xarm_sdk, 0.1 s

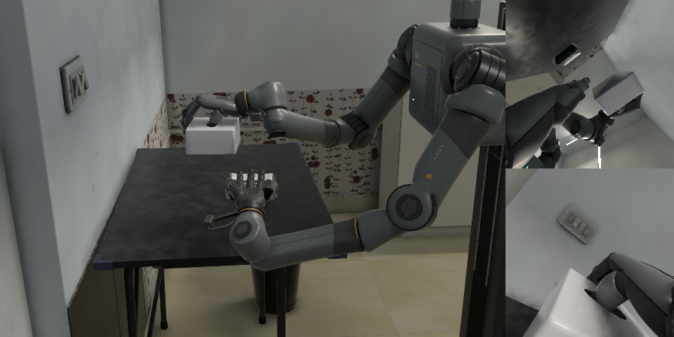R 692 -101 264, 65 -5 -76, 75 -12 65, 1, tips 17 38 121, 24 55 124, 6 56 123, -14 57 120. L 563 35 230, 1 -48 88, 10 87 48, 28, tips 58 -103 74, 33 -143 96, 6 -153 101, -22 -144 97. Camera 575 1397 691, -2 -94 -34, -100 3 -2
right.set_servo_cartesian([691.9, -101.4, 264.3, 139.5, -2.3, 83.1])
right.set_gripper_position(5)
right.move_thumb(17.1, 38.3, 120.7)
right.move_index(24.2, 55.0, 123.6)
right.move_middle(5.6, 55.8, 122.6)
right.move_ring(-13.5, 57.3, 120.2)
left.set_servo_cartesian([562.9, 35.5, 230.3, 28.4, 3.0, -4.6])
left.set_gripper_position(251)
left.move_thumb(57.7, -103.2, 74.2)
left.move_index(33.4, -143.0, 96.0)
left.move_middle(5.6, -153.2, 101.5)
left.move_ring(-21.9, -144.1, 97.0)

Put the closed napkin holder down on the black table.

right.set_servo_cartesian([715.6, -131.8, 241.9, 139.4, -2.7, 81.7])
right.set_gripper_position(0)
right.move_thumb(18.9, 50.1, 116.4)
right.move_index(23.2, 44.2, 119.4)
right.move_middle(5.6, 54.2, 122.0)
right.move_ring(-13.5, 55.6, 119.5)
left.set_servo_cartesian([548.8, 70.4, 230.6, 28.3, 2.7, -4.7])
left.move_thumb(58.7, -103.1, 74.2)
left.move_index(33.5, -143.2, 95.5)
left.move_middle(5.6, -153.1, 101.5)
left.move_ring(-21.9, -143.5, 97.4)
